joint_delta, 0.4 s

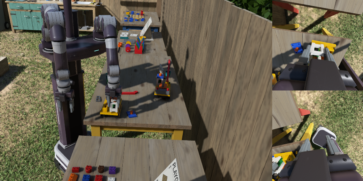R joints 20 35 48 95 -2 3 31, 344 -290 921, 0 0 -100, -75 -67 0, 56. L joints -29 74 -5 84 1 26 -19, 470 -42 915, 1 -1 -100, -74 -67 0, 48. Torso joints 874. Base. Camera 1461 -848 1677, -63 63 -46, 69 72 4

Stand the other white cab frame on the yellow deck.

R500500500500500500500499 L500505501496500497500490 B500500500
